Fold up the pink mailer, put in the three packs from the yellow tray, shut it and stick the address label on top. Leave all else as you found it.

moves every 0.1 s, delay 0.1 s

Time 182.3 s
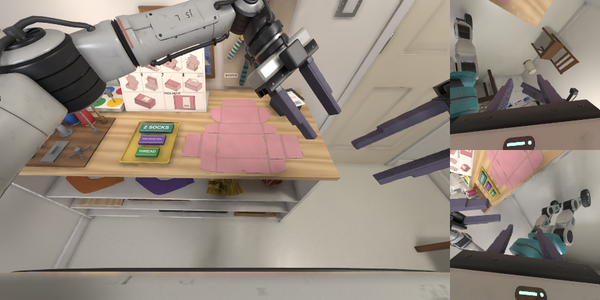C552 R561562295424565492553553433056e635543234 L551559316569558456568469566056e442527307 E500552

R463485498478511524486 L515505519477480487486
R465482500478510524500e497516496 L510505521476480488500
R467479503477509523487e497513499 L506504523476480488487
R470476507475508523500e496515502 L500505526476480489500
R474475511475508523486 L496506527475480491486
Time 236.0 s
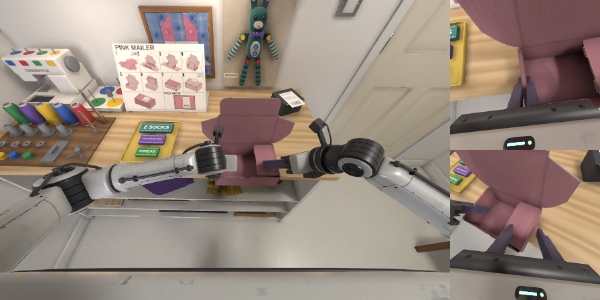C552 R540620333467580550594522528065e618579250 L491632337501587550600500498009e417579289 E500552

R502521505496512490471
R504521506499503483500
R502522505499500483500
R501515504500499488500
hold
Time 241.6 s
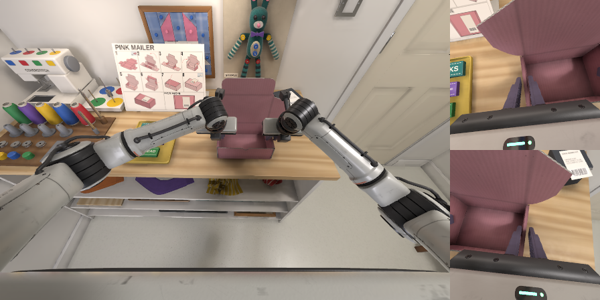C552 R545621366501587550600500498020e593583279 L492621368502586551600500497020e425568298 E500552

R509493506 L490492507
R507506505 L493506505
R502513503 L498514503
R500515500 L500515501
R501515499 L499515500
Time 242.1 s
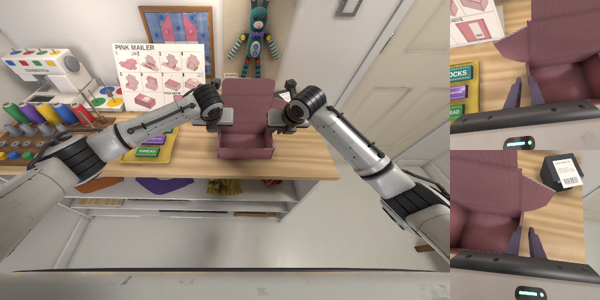C552 R548618369501586550600500498020e593581280 L489617371502587550600500497020e424566299 E500552

R501515499
R502511498497500499506 L498512499498500501506
R504495493495498498500 L496496493496502502500
R507477487493494497500 L493480485494506503500
R512464485494485496500 L489474483494515505500
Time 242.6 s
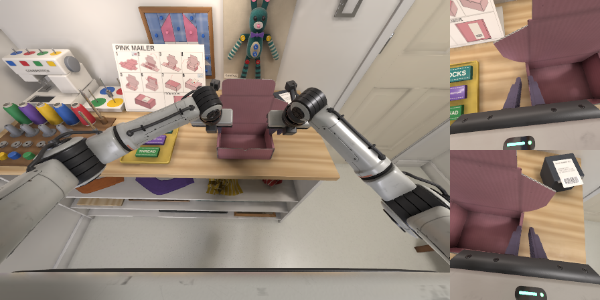C552 R548616367500588548600500500026e595579280 L488616369502588548600500495025e421565298 E500552

R517466483495476494500 L483482482494524507500
R520472483495472493500 L480491483495528507500
R519475483494470493500 L479493484495529507500e470486494
R519475484495470494500 L478494485495529507500
R518477488496471496503 L475496487494529508507
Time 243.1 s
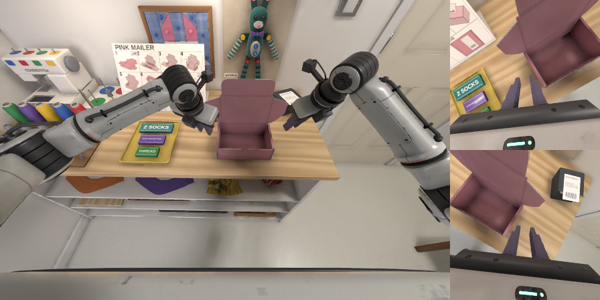C552 R557600359491592538590491542026e605570280 L479608360510592538588509454025e409560297 E500552

R515481496497471500500 L468500494494528508500
R512485504498470504506 L460505501495527508515
R508489511499471508500 L455511510495524508500
R505492516499472511504 L452515517495521508513
R503495519500473512500 L453516520496519507500
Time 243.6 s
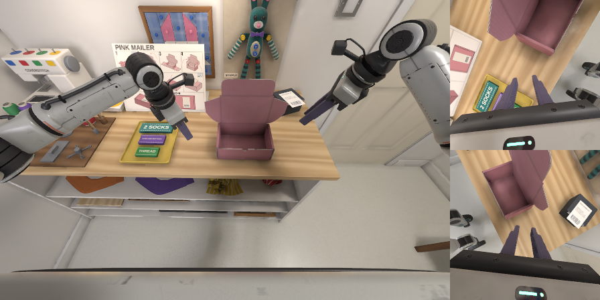C552 R565590359467592522550498587036e609560282 L457610360512597521549513414048e397554293 E500552

R503496520500476513504 L454516520497518507508
R503497517501481511500 L461513516498515506500
R502498513501485508500 L471509512498511504500
R503499511501487506500 L476508510499509504500
R503498511501488506500 L476508510499509504508
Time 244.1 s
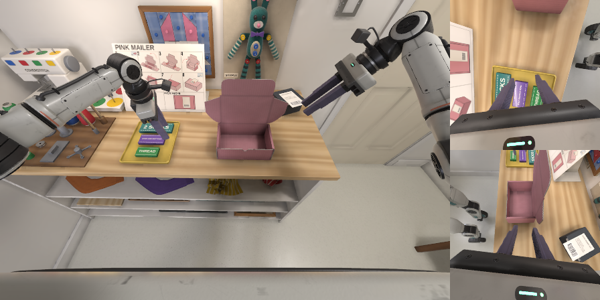C552 R566587368443582504513504599040e598551294 L436617369507599512522511403056e398553293 E500552

R502499507501492504500 L468511514498512505500
L458514519497516507500
L467511514498513505500
L486504506
hold
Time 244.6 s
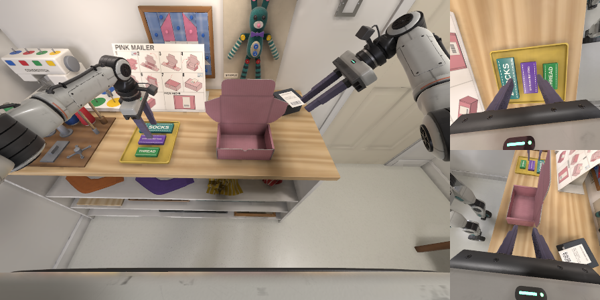C552 R566587370439579499503503600040e593545298 L420623375501600507501507400064e404551297 E500552

hold
L500500500500500501500
B506500500
B519500500
B532500500
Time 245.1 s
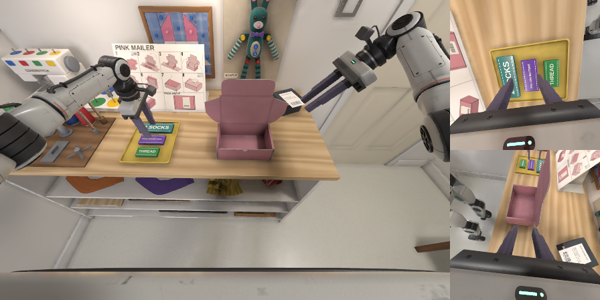C552 R567587370439579499503503600040e593545298 L419623376500600508500508400064e404551298 E500552

B535500500
B526500500
hold
hold
hold
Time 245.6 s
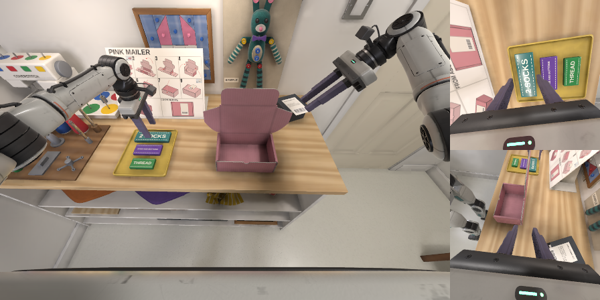C552 R566587370439579499503504600040e593545297 L419623376500600507500507400064e404551296 E500552

hold
hold
hold
hold
hold
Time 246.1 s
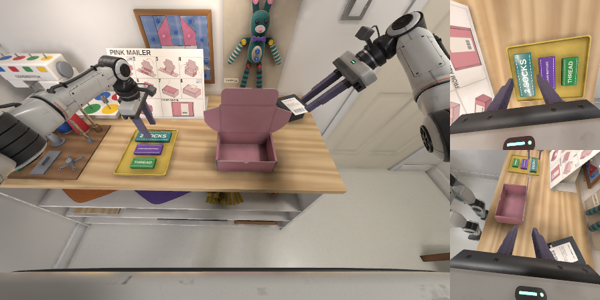C552 R567587370439579499503503600040e593545298 L420623376500600508500508400064e404551297 E500552

L499511501500501500500
L498521501500502500500
L498523501
L499519501
L500514500
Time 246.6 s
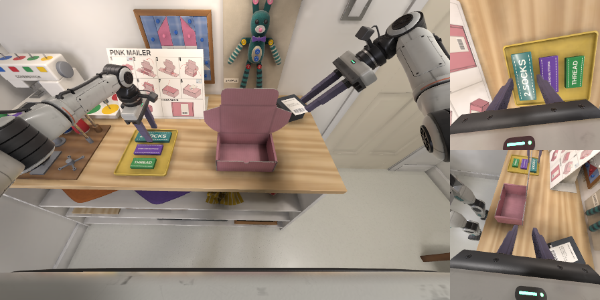C552 R566587370439579499503503600040e593545298 L419630376500600507498507400064e406554297 E500552

L500510500
hold
hold
L500500500500500500497
hold
hold
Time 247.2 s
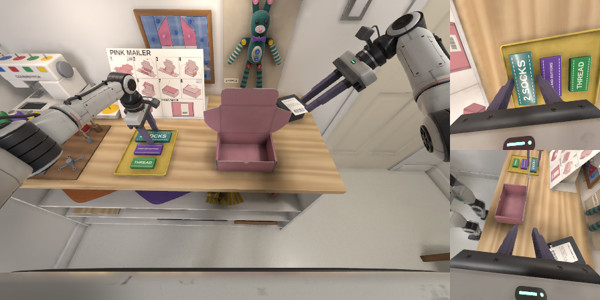C552 R567587370439579499503503600040e593545298 L419634376500600508498508400064e408556298 E500552

hold
L500500500500500500497
hold
L500500500500500500497
hold
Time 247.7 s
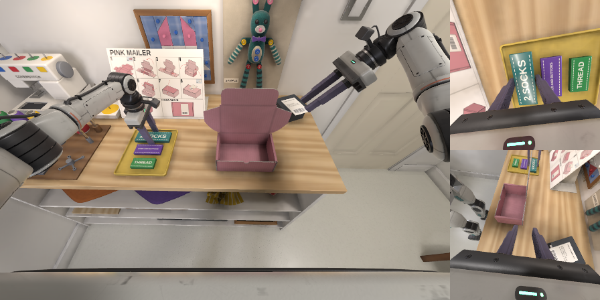C552 R567587370439579499503503600040e593545298 L419634376500600508498508400058e408556298 E500552

L500500500500500500497
hold
L500500500500500500497
L500500500500500500497
L500500500500500500497
L500500500500500500497
hold
L500497500500500500497
L501482500
L506466498
L522465489
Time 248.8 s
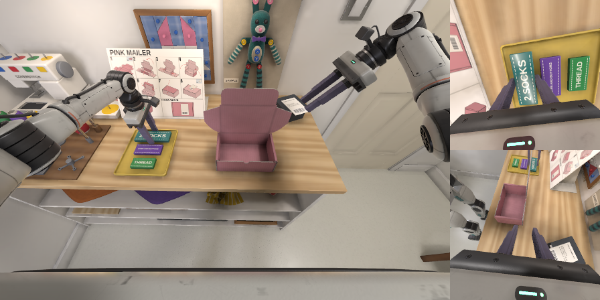C552 R567587370439579499503504600040e593545298 L419631376500600508498508400055e407555297 E500552

L539474478
L549483473e492499496
L553488471e499499500
L555489470e505500503
L555489470
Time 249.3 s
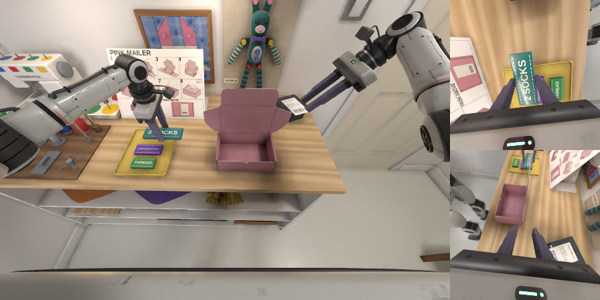C552 R567587370439579499503503600040e593545298 L440618365500600508498508400055e401553295 E500552

L555489471
L556489472498501500500
L557491477
L558494483
L558498490500500499500
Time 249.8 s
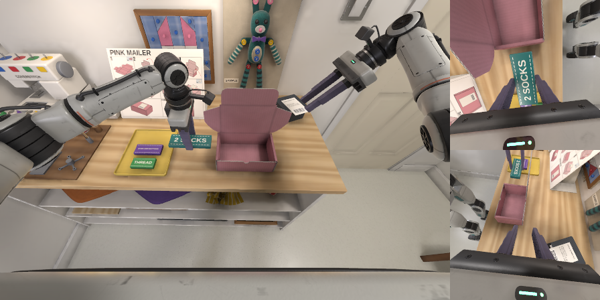C552 R566587370439579499503503600040e593545298 L470612350499600507497507400055e411553300 E500552

L558501496
L558503500e551495509
L558503502
L558503502
L554503501
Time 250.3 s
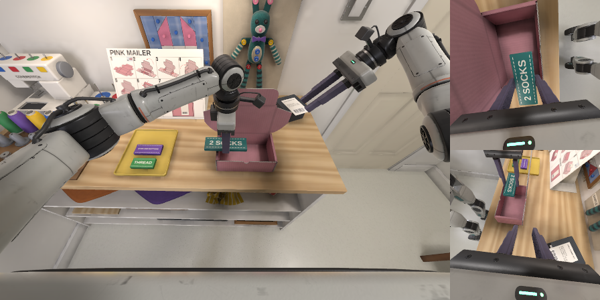C552 R566587370439579499503503600040e593545298 L502613348500600507497507400055e438552305 E500552

L533501501
L511500501
hold
hold
L500517501
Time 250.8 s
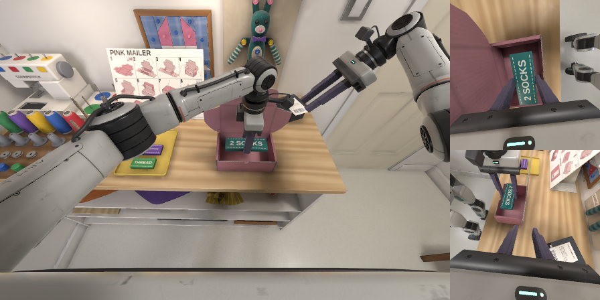C552 R567587370439579499503503600040e593545298 L517613348500600507497507400055e454551304 E500552

L500534501
L500541500
L500538500
L500529500
L500519500500500500509
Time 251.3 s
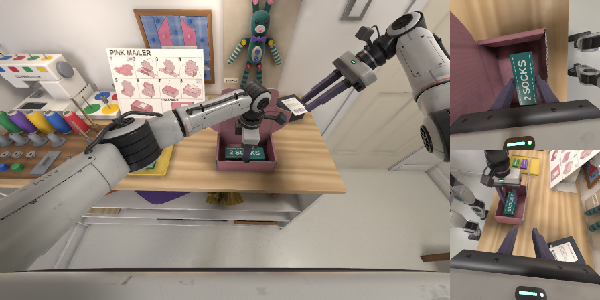C552 R567587370439579499503503600040e593545298 L517629348500600507497507400055e455558301 E500552

L500509501
hold
L500500500
hold
hold
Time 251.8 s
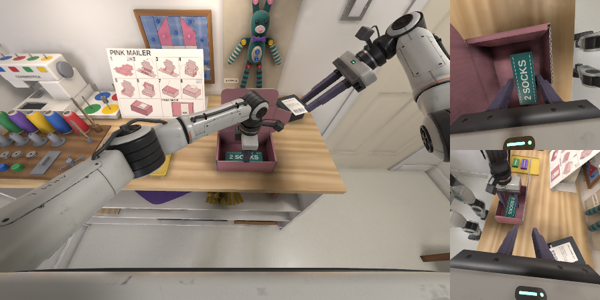C552 R567587370439579499503503600040e593545298 L517634348500600507497507400064e456560300 E500552

L500496500
L500478500
L499459500e491480509
L495451500
L487454499500500500497
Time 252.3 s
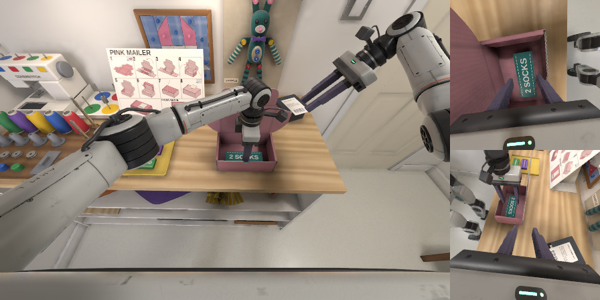C552 R566587370439579499503503600040e593545298 L516619348500600507497507400064e453553303 E500552

L466471499
L446489499
L436498498
L435500498499500500497e441503494
L436501500e445500490
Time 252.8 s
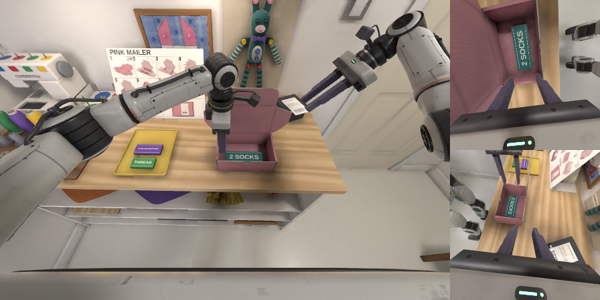C552 R567587370439579499503503600040e593545298 L493611348501600508497508400058e431553304 E500552

L436503501498500501500e449500486
L437507505
L438510508498500501500
L439512510497500500500
L439513512497500500500
